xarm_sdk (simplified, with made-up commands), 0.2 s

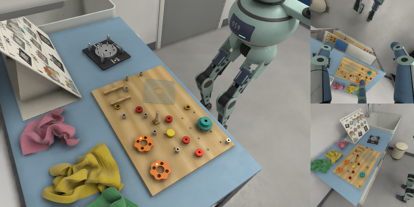R 323 111 329, 0 0 -100, 0 100 0, 142, tips 0 -82 147, 71 41 147, -71 41 147. Base. Camera 980 606 606, -37 -52 -77, -85 53 6
arm.set_servo_cartesian([323.3, 110.6, 329.3, 179.9, 0.2, 180.0])
arm.set_gripper_position(850)
arm.move_thumb(0.0, -81.8, 146.7)
arm.move_index(70.7, 40.8, 146.7)
arm.move_middle(-70.7, 40.7, 146.8)
base.move(0.0, 0.0, 0.0)

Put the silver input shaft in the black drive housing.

arm.set_servo_cartesian([326.8, 112.4, 328.1, 180.0, 0.0, 180.0])
base.move(26.9, 13.1, 0.0)
